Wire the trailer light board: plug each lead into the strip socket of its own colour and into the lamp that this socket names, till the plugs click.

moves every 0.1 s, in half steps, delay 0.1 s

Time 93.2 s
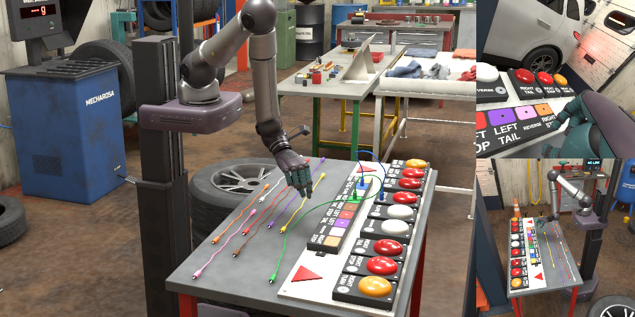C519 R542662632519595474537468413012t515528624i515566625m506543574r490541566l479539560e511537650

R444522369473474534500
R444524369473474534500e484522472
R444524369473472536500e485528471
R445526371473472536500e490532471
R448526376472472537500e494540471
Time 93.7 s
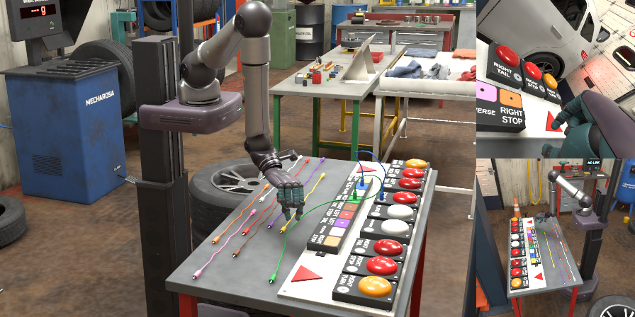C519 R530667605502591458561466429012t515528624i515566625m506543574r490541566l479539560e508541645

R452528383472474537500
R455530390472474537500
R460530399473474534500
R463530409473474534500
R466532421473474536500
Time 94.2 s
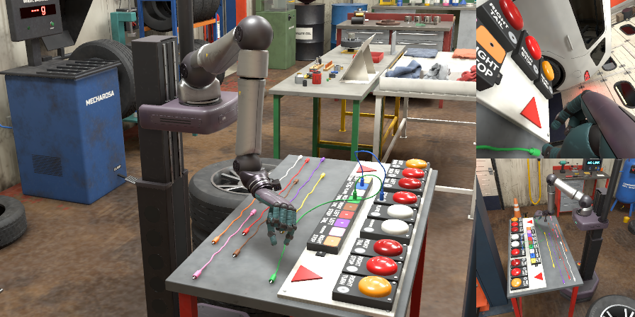C519 R521672582490580441581472448012t515528624i515566625m506543574r490541566l479539560e509551640

R472532436473472536500
R478532448473474536500
R485530465477478530500
R489526479482484523500
R493518490488490513500
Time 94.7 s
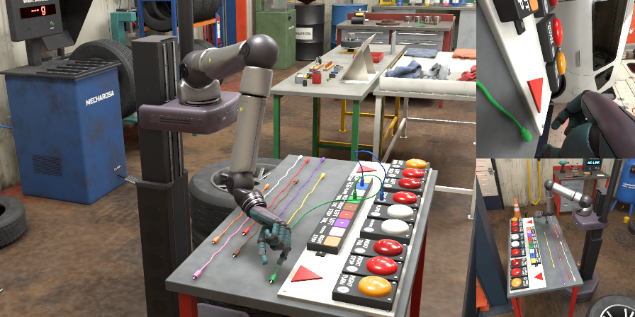C519 R517678571484566427593485466012t515528624i515566625m506543574r490541566l479539560e513562638

hold
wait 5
R499498503
hold
hold
R501512506500498500500
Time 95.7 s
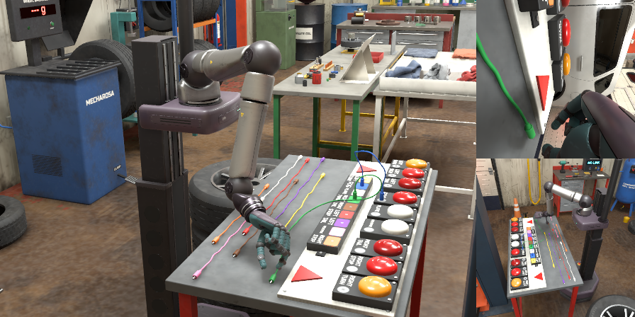C519 R516680570484564425594486468012t515528624i515566625m506543574r490541566l479539560e514565638

R502528508
R502540508
R500542504500498500500
R499534503
R499526503
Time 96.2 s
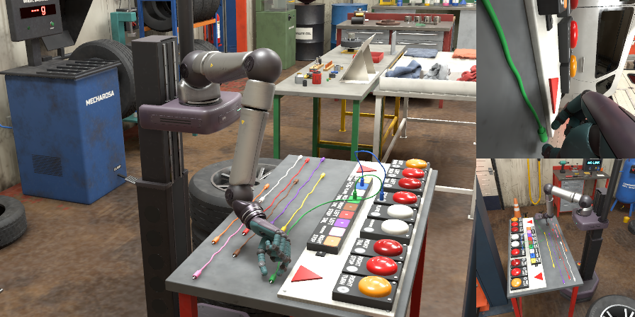C519 R517686571485564425594486470012t515528624i515566625m506543574r490541566l479539560e514571637

hold
hold
hold
hold
R498508501t502504500i500495500
R498514501
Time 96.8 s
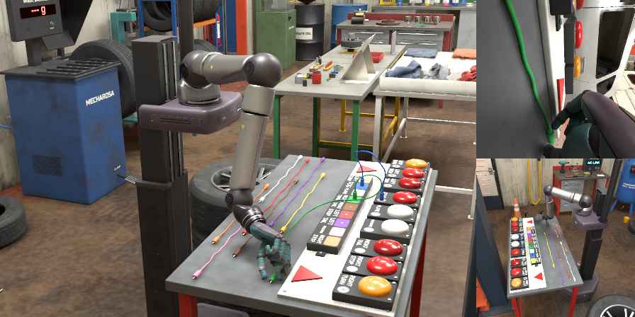C519 R517688571485564424594486470011t512529624i515566626m506543574r490541566l479539560e514573637

Ri501495500
Rt504504501i500494500
Ri501494500
Rt506505501i501493500
Rt505507500i501492499
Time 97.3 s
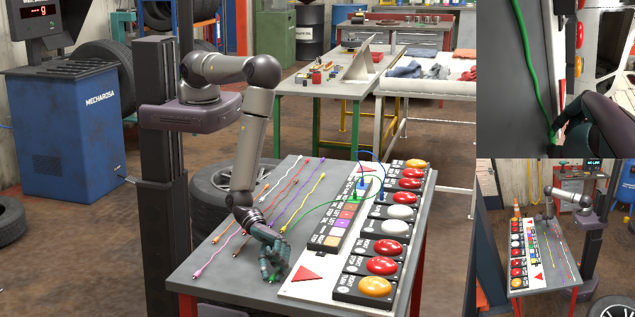C519 R517689571485563424594486470004t510533625i515560627m506544574r490541566l479539560e514574637

Rt505508500i501491499
R496500502t505504499i501494498
R496490502t506512496i503485495m500500498r500500498l500500499
R498474501t507521492i505476490m500500497r500500497l500500497
R496462502t507530488i505474487m500500497l501500497
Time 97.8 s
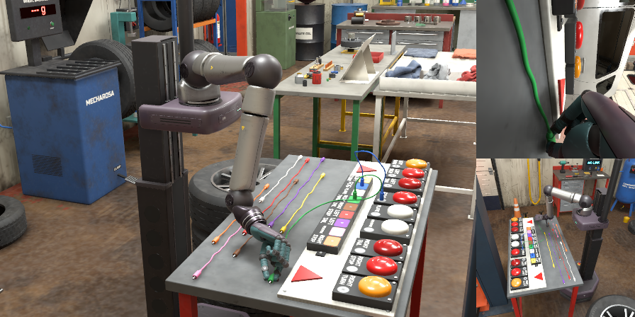C519 R517688571485564425594486470001t511533625i516554626m506544573r490541565l479539559e514572637

R498456501t505525491i503483492m500500497r500500497
R498462501t505517495i502490496m500500497r500500497l501501498
R499476503i502489496m500500497l500500498
R499486503t506515495i502487495m500500497r500500497l500500498
Rt505514496m500500497l500500498
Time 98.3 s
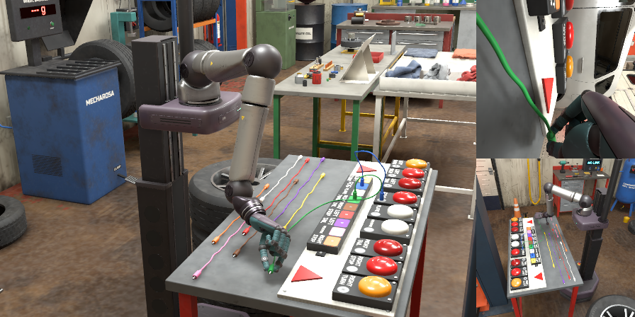C519 R517682571485564425594486470000t511535624i516556626m506544568r491540561l479540555e514566638

Rm500500497r499500497l500501498
hold
Rm500500497r500501498l500501498
R500492500503502496500e488490495
R503480496507506492500
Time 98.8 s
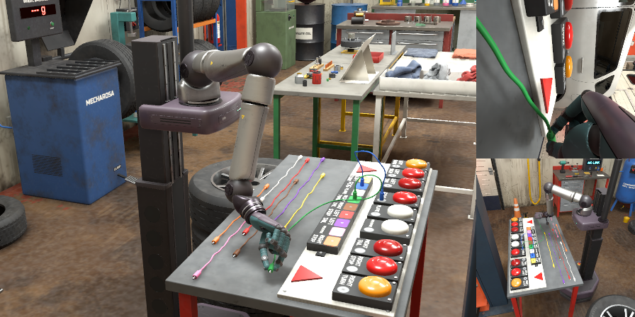C519 R517681571485564425594486470000t511535625i516556626m507544564r490541557l478541552e514566638

R505466493515512486500m500501499r499501499l500501499
R507456492523516479500
R508448489528520475500
R507444487532522470500r500502499
R509442487531522468500
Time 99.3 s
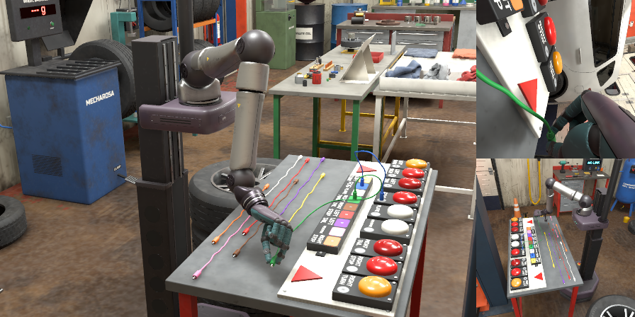C519 R519674570487576437588479457001t511534625i516556626m507545563r490542556l478542551e507554637

R511440486533524468500
R510440484533524468500
R513438482534524469500
R514440479532522470500
R518440477532522470500
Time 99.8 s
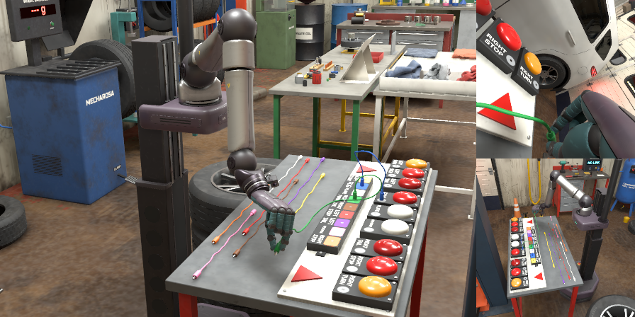C519 R522663567497590457574473438001t511534625i516556626m507545563r490543556l478542551e495541638

R520442474531522468500
R524442472533524468500
R527446468533524468500
R531448464534524469500
R535454459532522470500
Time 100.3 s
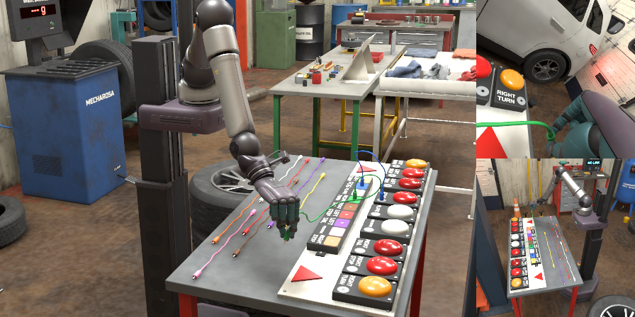C519 R527653562512597478557475421001t511534625i516556626m507545563r490543556l478542551e480536636

R539458453531522468500
R541466452531524468500t504515495
R543474451531524468500
R545486452531524468500
R545500452531524468500
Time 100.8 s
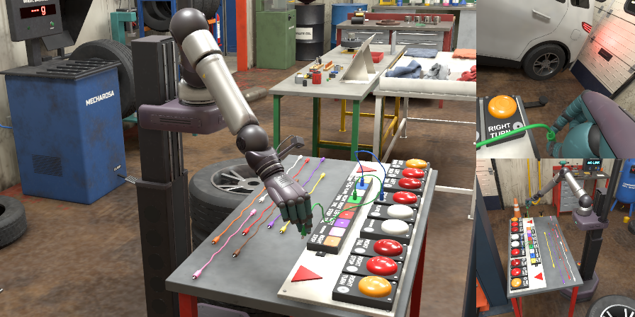C519 R537647553531595496538484409001t511535624i516556626m507545563r490543556l478542551e465545630

R544520455533524468500
R542540459533524468500
R541562466531522468500
R536584473531522468500
R528596481527520473500
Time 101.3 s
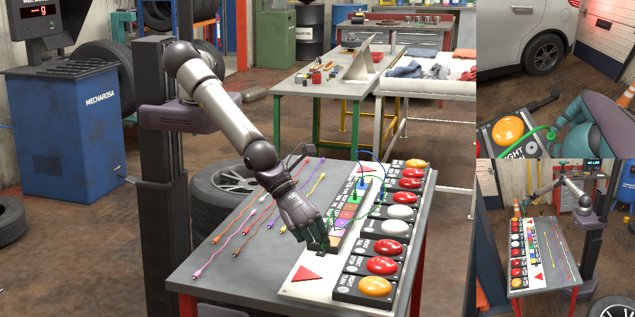C519 R547655544551586510521499402001t511535624i516556626m507545563r490543556l478542551e462567623

R520596487520516478500
R513582495512510487500
R509562500505506493500
R504538503
R501520502
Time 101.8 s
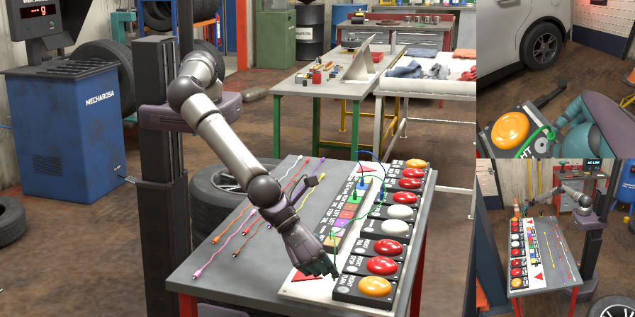C519 R550670543560579514514507401001t511535624i516556626m507545563r490543556l478542551e464585622

hold
hold
hold
R506498504
R513500504
R522504507
